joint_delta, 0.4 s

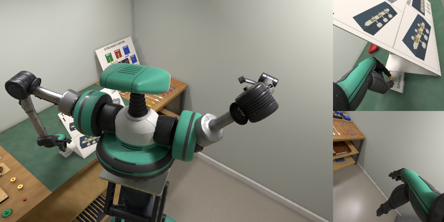R joints 15 147 -28 112 -28 35 163, 391 -450 419, 0 0 -100, 100 0 0, 96, tips 15 -12 123, 21 106 124, 4 106 125, -13 107 122, -28 104 102. L joints 16 115 -106 119 110 41 -9, 100 523 38, 5 2 -100, -94 -33 -6, 2, tips 15 -35 124, 16 -60 125, 6 -44 68, -9 -40 60, -21 -40 54. Torso joints 401. Base. Camera -628 -277 1092, 76 20 -62, 29 -96 5

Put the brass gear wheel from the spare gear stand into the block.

R501500499500500500500500 L485592500536431488581498t501488496i502513496m500500496r499499497l500499497 B500500500
